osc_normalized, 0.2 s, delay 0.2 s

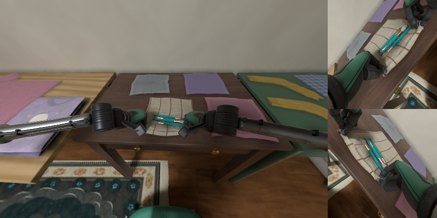R 450 -106 787, 0 -1 -100, 94 35 0, 0, tips 16 45 121, 22 57 126, 4 55 124, -12 51 122, -28 53 109. L 453 103 789, 2 0 -100, -92 38 -2, 0, tips 13 -55 120, 21 -48 125, 3 -49 125, -12 -47 122, -28 -49 109. Base. Head 3 32. Camera 182 -19 1197, 70 6 -71, 5 -100 -3

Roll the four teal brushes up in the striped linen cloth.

[0.012, -0.001, 0.052, 0.000, 0.000, 0.000, 1.00, 0.000, 0.000, 0.000, 0.000, 0.000, 0.000, 0.000, 0.000, 0.000, 0.000, 0.000, 0.000, 0.000, 0.000, 0.000, 0.009, -0.001, 0.050, 0.000, 0.000, 0.000, 1.00, 0.000, 0.000, 0.000, 0.000, 0.000, 0.000, 0.000, 0.000, 0.000, 0.000, 0.000, 0.000, 0.000, 0.000, 0.000, 0.000, 0.000, 0.000, 0.000, 0.000]
